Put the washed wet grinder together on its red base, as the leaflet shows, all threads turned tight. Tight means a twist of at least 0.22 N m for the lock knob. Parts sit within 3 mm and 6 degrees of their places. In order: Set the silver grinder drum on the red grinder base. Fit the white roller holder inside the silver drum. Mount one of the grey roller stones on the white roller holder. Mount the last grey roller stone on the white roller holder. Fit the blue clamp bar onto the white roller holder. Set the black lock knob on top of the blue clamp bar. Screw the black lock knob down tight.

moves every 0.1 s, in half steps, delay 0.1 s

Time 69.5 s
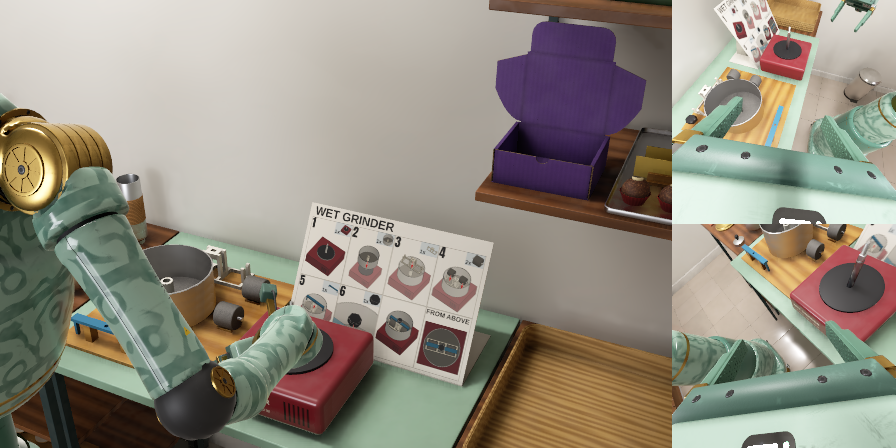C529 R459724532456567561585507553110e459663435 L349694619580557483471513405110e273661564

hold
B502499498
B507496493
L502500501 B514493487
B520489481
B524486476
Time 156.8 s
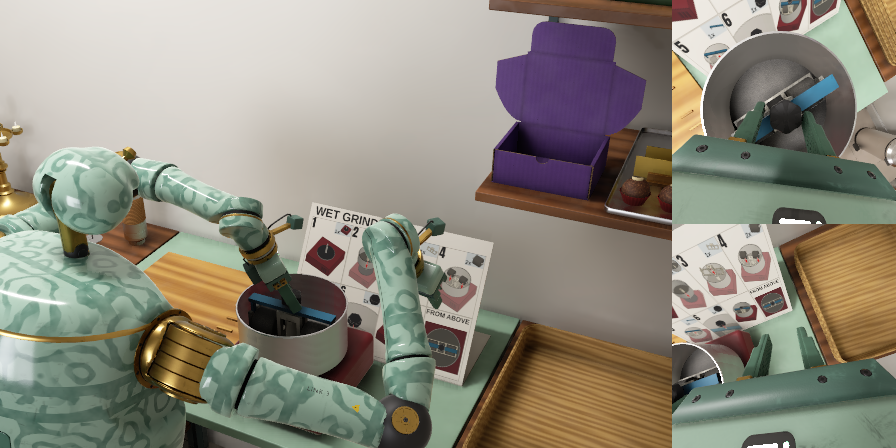C529 R538716562533582547581501442036e522714479 L476734588534593512532500405052e395679619

L496500498489500534500
L498500499489500534500
L496500498488500532500
L496498498494500519500
hold
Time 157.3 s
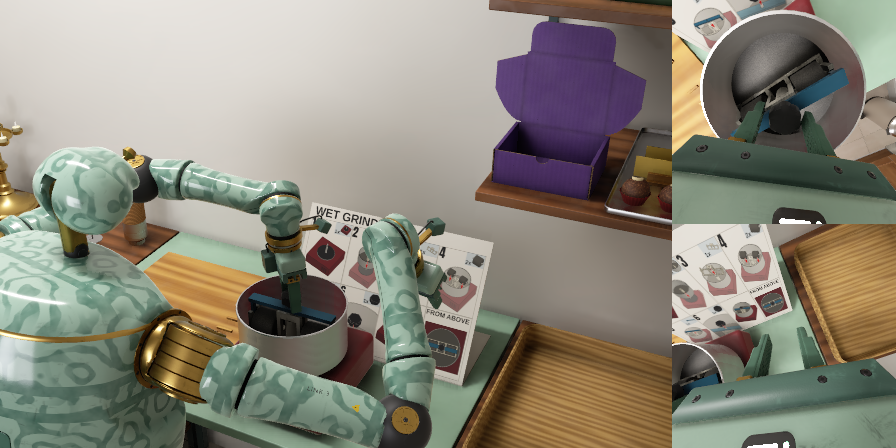C529 R538716562533582547581501442036e522714479 L476735588505600502532500405052e405677609

hold
L500500500
hold
L500500500500500500460
L498498499500500500460
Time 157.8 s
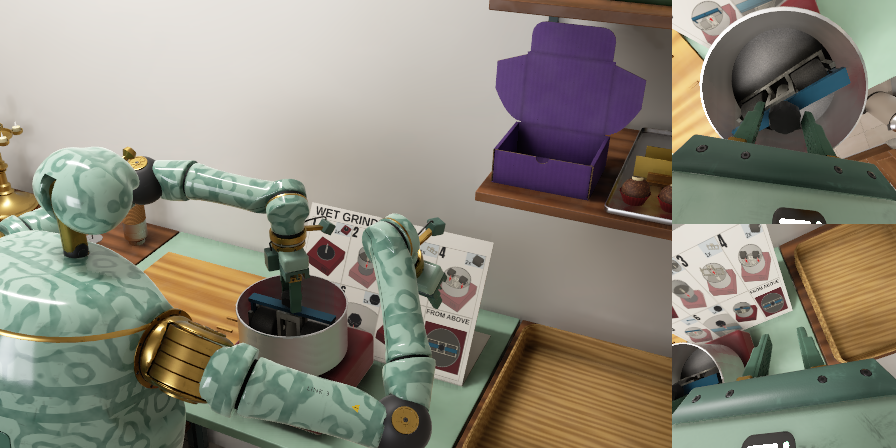C529 R538716562533582547581501442036e522714479 L475735588499600500532500405052e406677607

L498498499501500498460
L497498501501500498490
L497498501500510500490
L497498501500548500490
L497498501501584498500
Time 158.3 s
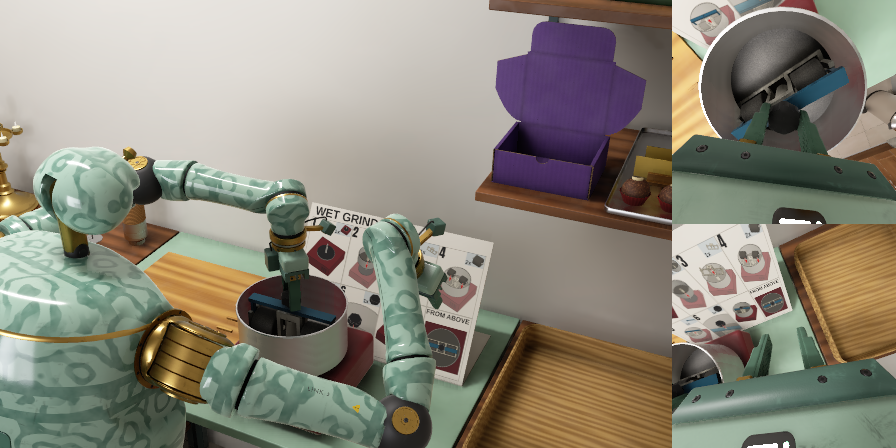C529 R538716562533582547581501442036e522714479 L476735587500600500529500404038e406677607

L497498501501600498500
L497498501501604498500
L497498501501602498500
L499498502501602498500
L499498502501604498500
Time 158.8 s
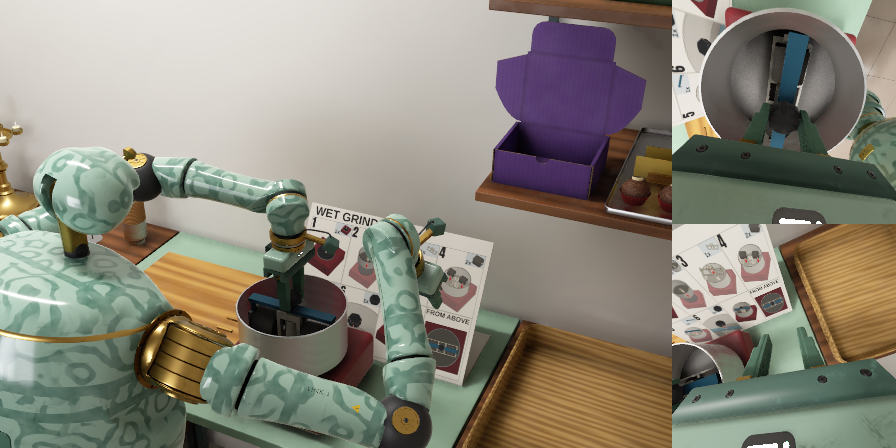C529 R538716562533582547581501442036e522714479 L475735587499600500443499418038e406674607

L499498502501604498500
L498498504501602498500
L498498504501602498500
L499498502502604496500
L499498502502604496500
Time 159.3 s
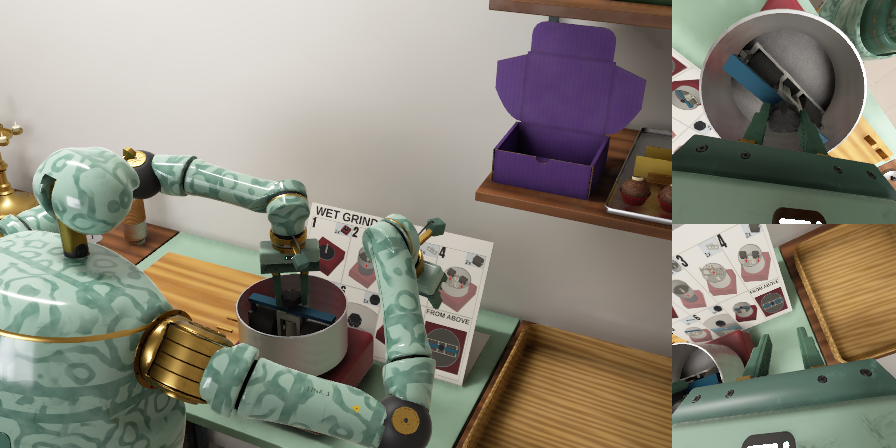C529 R538716562533582547581501442036e522714479 L475735587499600500400499501038e406673606

L499498502500604496500
L501498503499602497500
L501498503499602497500
L501498503500594496500
L501498503499556497500
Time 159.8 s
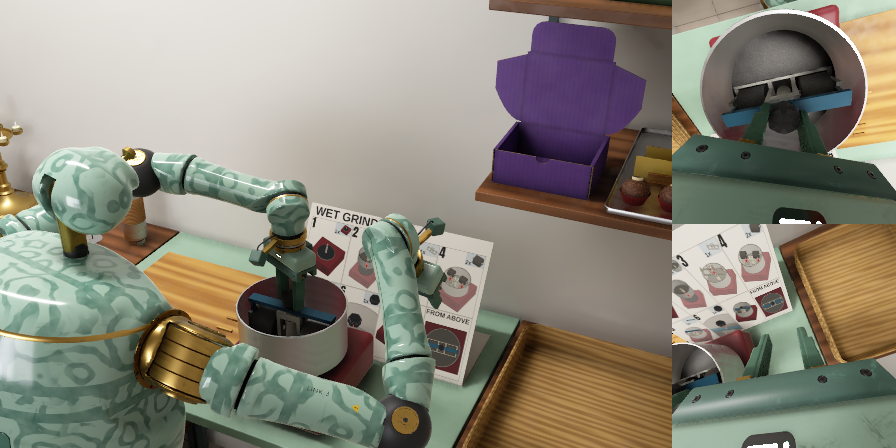C529 R538716562533582547581501442036e522714479 L475735587498600501445499584038e406671605

L501498503499518497500
hold
hold
L500500500500500500500
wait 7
L500498500498500499512
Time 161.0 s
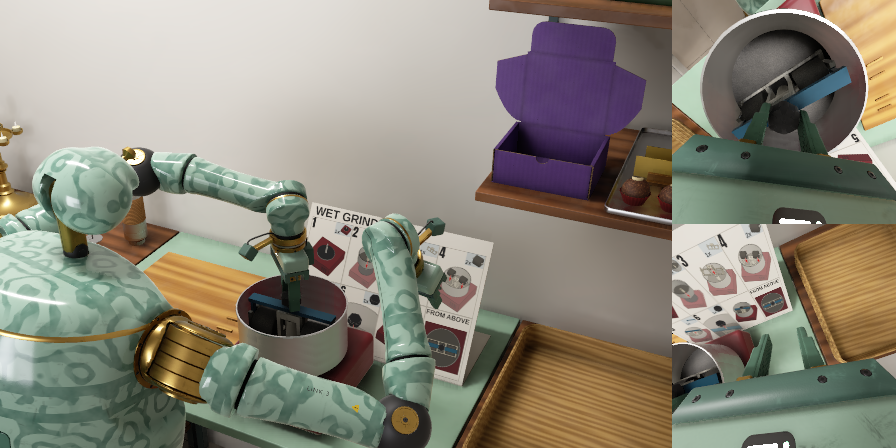C529 R538716562533582547581501442036e522714479 L475735587499600501468499595038e406671605

L502498501499498497500
hold
L498500499498490499500
L498498499500452500500
L500498500500412500500
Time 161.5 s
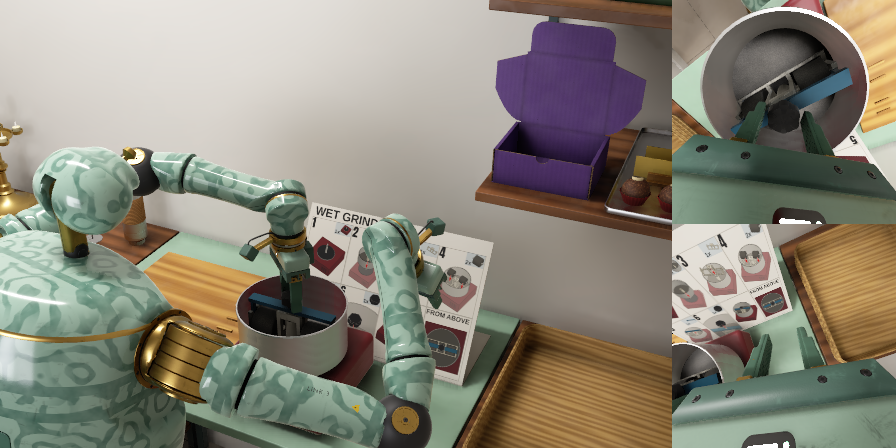C529 R538716562533582547581501442036e522714479 L475735588500600500459500591050e406671605

L500500500500396500500
L498500499498392499500
L498498499498392499500
L498498499499392502500
L498500499499392502500
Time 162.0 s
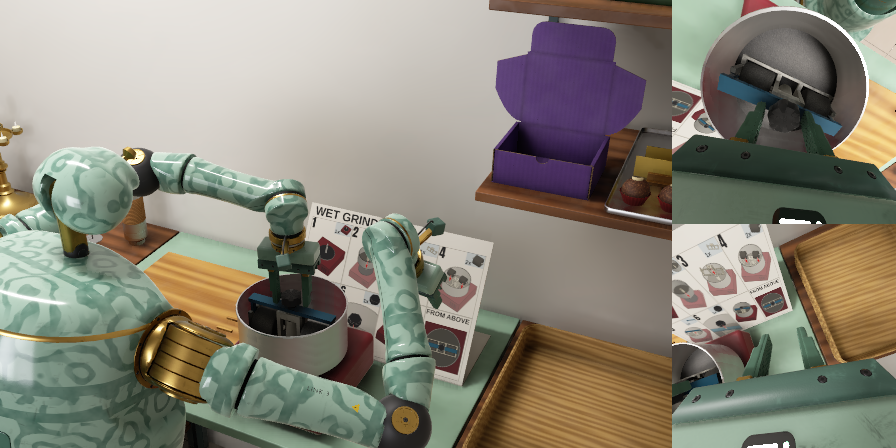C529 R538716563533582547581501442036e522714479 L475735588500600500401500515050e406672606

L498500499500392500500
L500498500500390500500
L500498500498392499500
L498500499500392500500e497512507
L498500499500392500500
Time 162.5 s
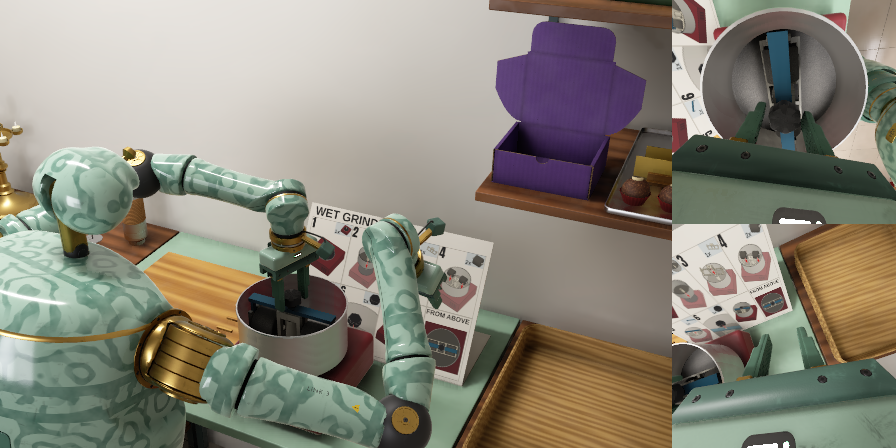C529 R538716562533582547581501442036e522714479 L475735588500600500438500422050e406672606

L501498498500392500500
L498498499500392500500
L498500499500392500500
L498500499497392501500
L500498500497392501500
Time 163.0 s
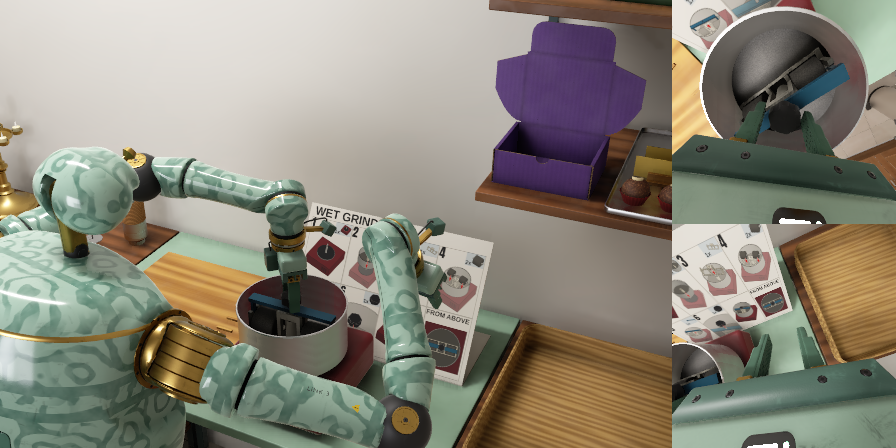C529 R538716562533582547581501442036e522714479 L475735588500600501526501403050e406675607

L500498500500392500500
L498500499500392500500
L498500499499390502500
L498500499499392502500
L498500499500392500500
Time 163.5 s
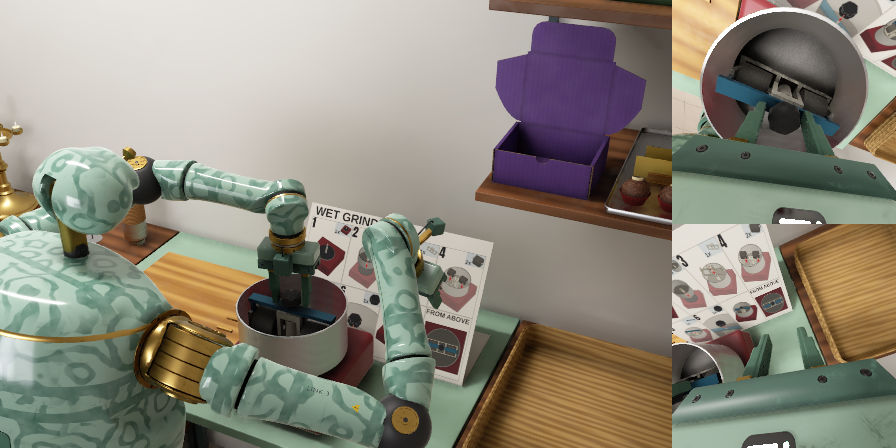C529 R538716562533582547581501442036e522714479 L475735588500600500599500485050e406677608

L500498500500392500500e503518503
L498498499499392502500
L498500499499392502500
L500500500500392500500
L500498500500392500500
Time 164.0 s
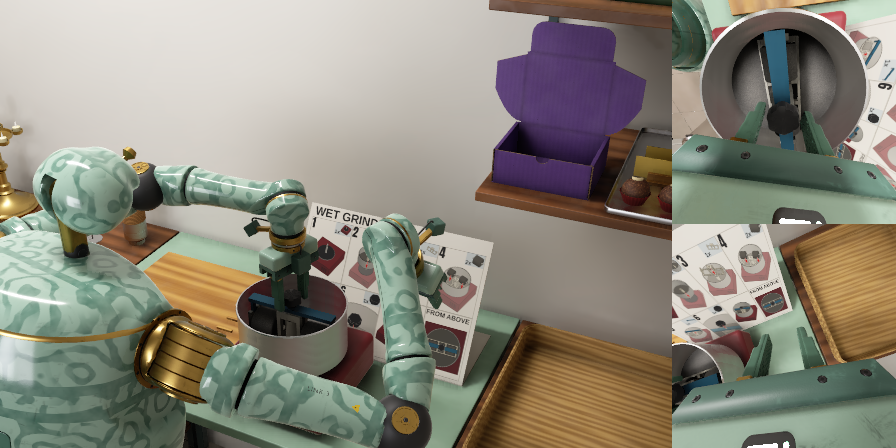C529 R538716562533582547581501442036e522714479 L475735588500600500563500578050e406680608

L498500499500396500500
L498500499500418500500
L498498499500442500500
L498498499500456500500e506540501
L498500499500458500500e510578498
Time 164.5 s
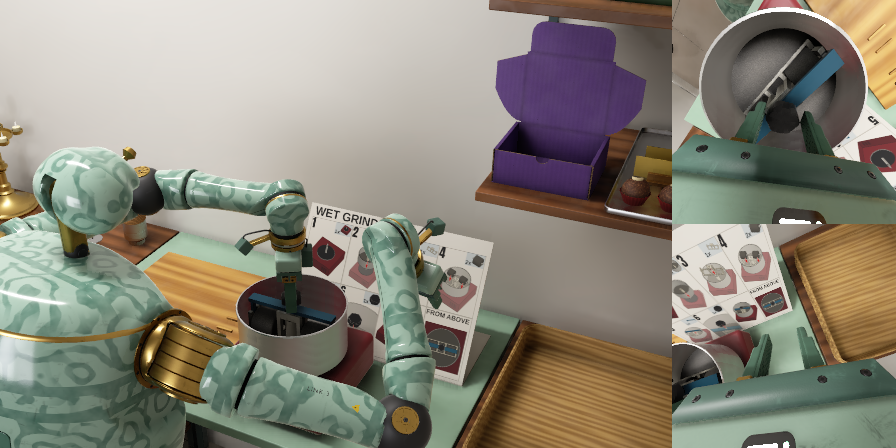C529 R538716562533582547581501442036e522714479 L475734588500600501490499599050e406683609

L499502502499460502500e509576491
L500502500499476502500
hold
hold
hold
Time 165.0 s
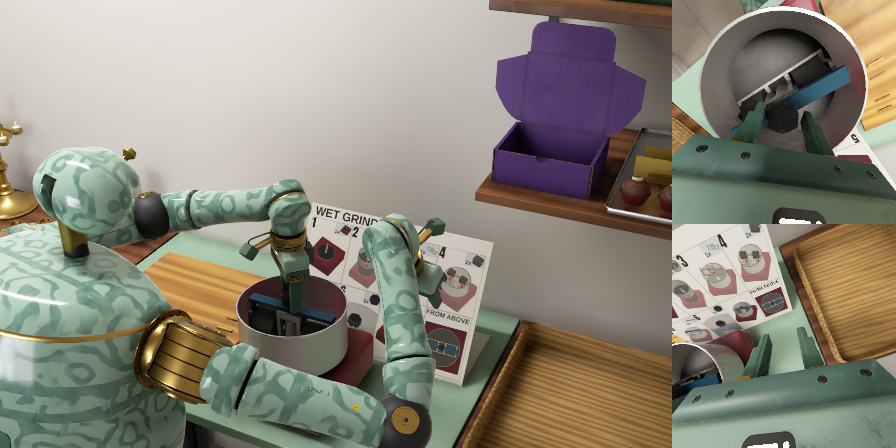C529 R538716562533582547581501442036e522714479 L476735588499600500467500594050e408696608

L498500499500500500460
L498498499500500500460
L498498499500500500460
L498498504501500498490
L498498504501510498490
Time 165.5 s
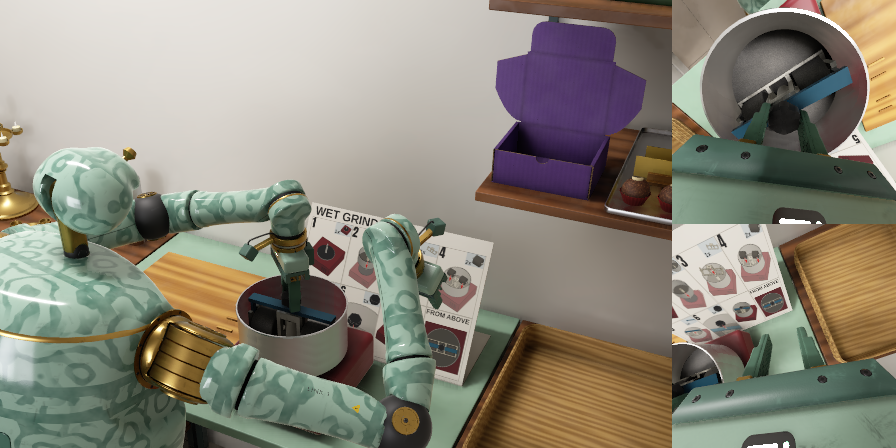C529 R538716562533582547581501442036e522714479 L476735587499600500467500595038e408696608

L498498504500552500490
L498498504501592498500e498490504
L498498504501606498500
L498498504501608498500
L498498504501610498500
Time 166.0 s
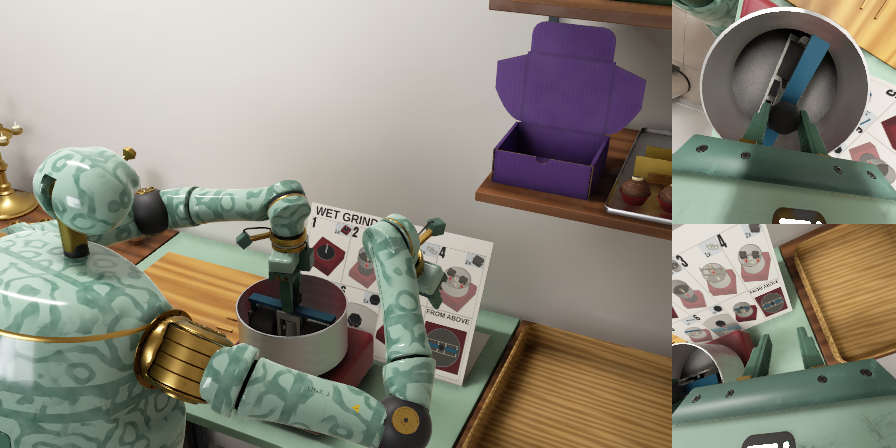C529 R538716562533582547581501442036e522714479 L476735587499600500524500597038e408694608

L498498504501610498500
L498498504501610498500
L499498502501610498500
L499498502501610498500
L499498502501610498500
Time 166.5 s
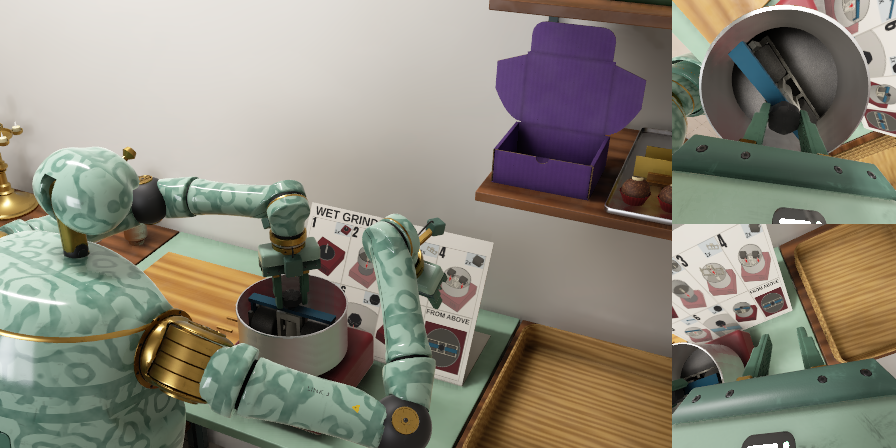C529 R538716562533582547581501442036e522714479 L475735587499600500598501517038e407688609

L499498502501610498500
L499498502501610498500e495488502
L499498502502610496500
L499498502502610496500
L499496502499610497500
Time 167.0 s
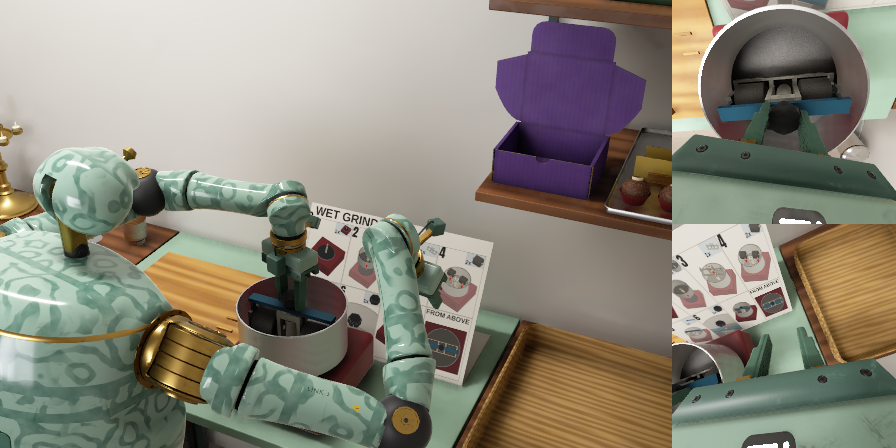C529 R538716562533582547581501442036e522714479 L475735587499600500564501424038e407683608

L499496502499610497500
L499496502499610497500
L499496502499604497500
L499496502499576497500
L499496502499550497500
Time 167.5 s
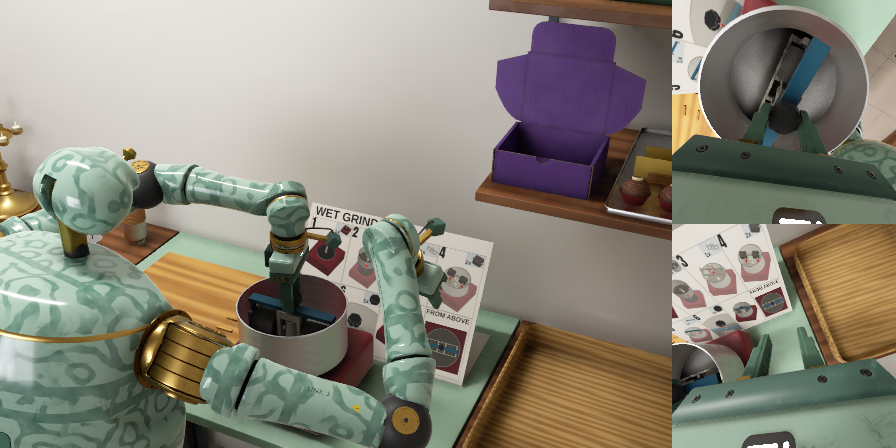C529 R538716562533582547581501442036e522714479 L475735587499600501471500404038e406679608

L499496502498540499500
L499496502498536499500
L499496502498536499500
L499496502498544499500
L499496502498570499500e499502502
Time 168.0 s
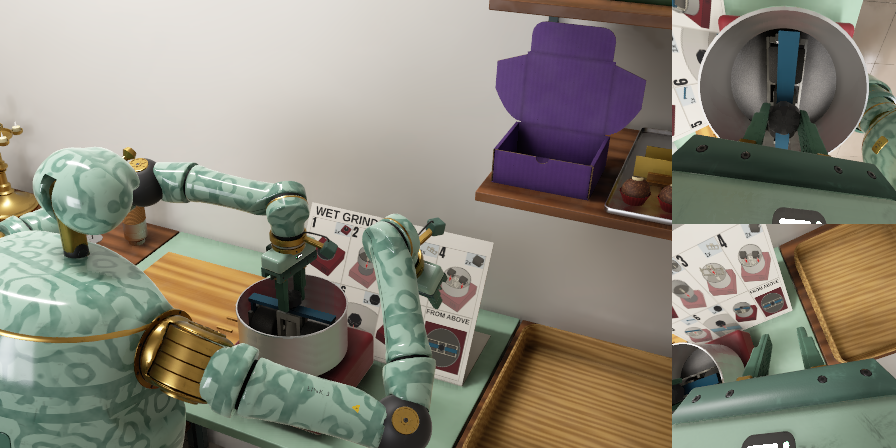C529 R538716562533582547581501442036e522714479 L475735587499600501438500422038e406678608

L499496502500596500500
L499496502501608498500
L499496502500610500500
L499496502500610500500
L499496502501610498500
